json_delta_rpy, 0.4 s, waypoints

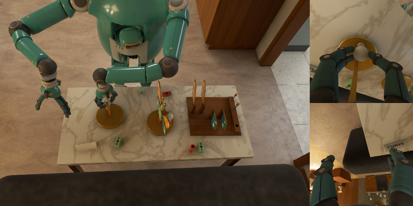R 509 -320 152, 41 -7 -91, 11 99 -3, 126, tips 0 -75 146, 12 74 147, -12 74 147. L 399 -87 81, 0 1 -100, -59 81 1, 31, tips 0 25 145, 12 -24 146, -12 -23 146. Base. Camera 1024 142 1193, -50 2 -86, -7 100 6

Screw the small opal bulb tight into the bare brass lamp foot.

{"right": {"position": {"x": -0.2, "y": -0.1, "z": 0.0}}, "left": {"position": {"x": -0.4, "y": -0.7, "z": 0.1}, "rotation": {"roll": 0.0, "pitch": 0.0, "yaw": 24.8}, "grip": 0.11, "thumb": {"thumb_x": 0.0, "thumb_y": -6.3, "thumb_z": -2.0}, "index": {"index_x": 0.0, "index_y": 4.6, "index_z": -1.0}, "middle": {"middle_x": 0.0, "middle_y": 4.0, "middle_z": -1.0}}, "base": {"forward": 0.0, "left": 0.1, "turn_left": 0.0}}
